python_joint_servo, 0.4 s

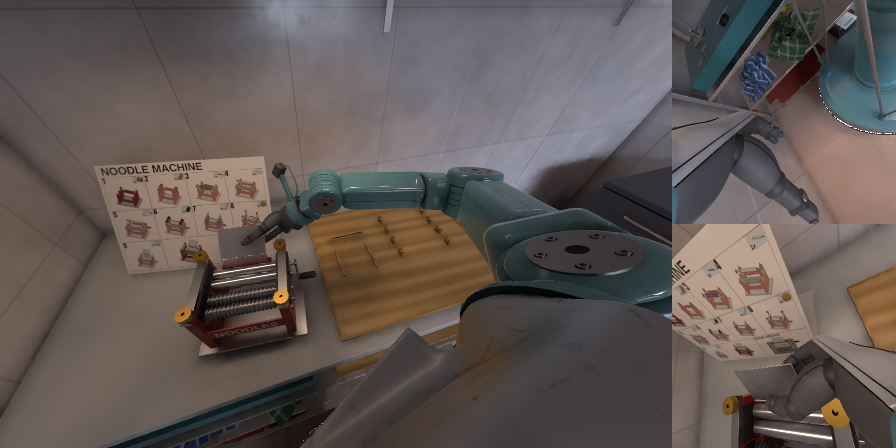R joints 62 57 -66 114 64 -46 133, 524 -131 962, 20 93 -32, 55 -37 -75, 29, tips 15 25 124, 21 69 125, 4 68 125. L joints -55 20 0 110 0 -35 1, 25 337 610, -38 27 -89, -88 21 43, 96, tips 15 12 123, 21 -106 124, 4 -106 125. Torso joints 299. Base. Head -41 45. Camera 133 -54 1357, 54 -47 -70, -66 -75 0
right.servo_j([1.075, 0.991, -1.148, 1.988, 1.117, -0.811, 2.328])
right.gripper.move(0.029)
right.move_thumb(0.015, 0.025, 0.124)
right.move_index(0.021, 0.069, 0.125)
right.move_middle(0.004, 0.068, 0.125)
left.servo_j([-0.960, 0.356, -0.005, 1.923, -0.006, -0.615, 0.018])
left.gripper.move(0.096)
left.move_thumb(0.015, 0.012, 0.123)
left.move_index(0.021, -0.106, 0.124)
left.move_middle(0.004, -0.106, 0.125)
torso.move(0.299)
base.move(0.000, 0.000, 0.000)
head.move(-0.720, 0.778)

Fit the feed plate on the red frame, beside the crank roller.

right.servo_j([1.103, 1.098, -1.170, 2.009, 1.224, -0.755, 2.249])
right.gripper.move(0.028)
head.move(-0.718, 0.777)
